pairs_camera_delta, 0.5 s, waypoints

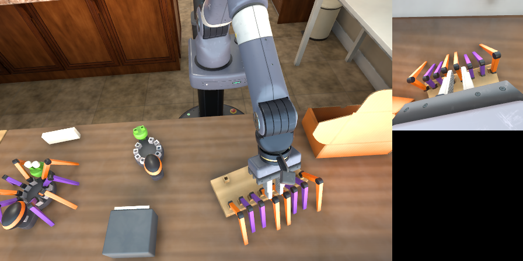R 199 155 567, 19 81 55, -93 32 -15, 21. Base. Camera 687, -7 -59 -80

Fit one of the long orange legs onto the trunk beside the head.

position x=+3 y=+24 z=+33 rotation rx=-0.7 ry=-0.4 rz=-0.9
